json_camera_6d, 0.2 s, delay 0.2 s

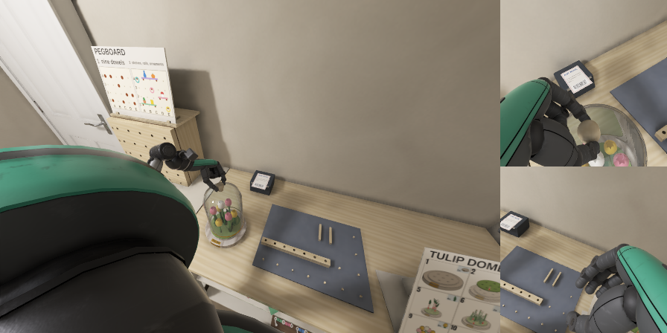R 400 113 238, -40 64 66, 30 -59 75, 30, tips 15 24 125, 21 69 126, 4 70 125, -12 70 122, -28 72 109. L -114 69 614, 36 85 39, -53 53 -66, 11, tips 16 -29 124, 18 -65 125, 7 -45 62, -10 -43 56, -22 -42 51. Base. Head 42 38. Camera 717, 0 -78 -62
{"right": {"position": [0.400, 0.113, 0.238], "rotation": [-0.868, -0.494, -0.046, 0.295, -0.587, 0.754], "gripper": 0.030, "thumb": [0.015, 0.024, 0.125], "index": [0.021, 0.069, 0.126], "middle": [0.004, 0.070, 0.125], "ring": [-0.012, 0.070, 0.122], "little": [-0.028, 0.072, 0.109]}, "left": {"position": [-0.114, 0.069, 0.614], "rotation": [0.768, -0.026, -0.640, -0.533, 0.528, -0.661], "gripper": 0.011, "thumb": [0.016, -0.029, 0.124], "index": [0.018, -0.065, 0.125], "middle": [0.007, -0.045, 0.062], "ring": [-0.010, -0.043, 0.056], "little": [-0.022, -0.042, 0.051]}, "base": [0.000, 0.000, 0.000], "head": [0.733, 0.665]}

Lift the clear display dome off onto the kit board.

{"right": {"position": [0.401, 0.113, 0.238], "rotation": [-0.868, -0.494, -0.046, 0.295, -0.588, 0.753], "gripper": 0.030, "thumb": [0.015, 0.024, 0.125], "index": [0.021, 0.069, 0.126], "middle": [0.004, 0.069, 0.125], "ring": [-0.012, 0.070, 0.122], "little": [-0.028, 0.072, 0.109]}, "left": {"position": [-0.114, 0.016, 0.572], "rotation": [0.765, -0.031, -0.644, -0.533, 0.530, -0.659], "gripper": 0.000, "thumb": [0.020, -0.058, 0.113], "index": [0.020, -0.037, 0.113], "middle": [0.007, -0.045, 0.062], "ring": [-0.011, -0.043, 0.056], "little": [-0.021, -0.042, 0.051]}, "base": [0.000, 0.000, 0.000], "head": [0.732, 0.665]}
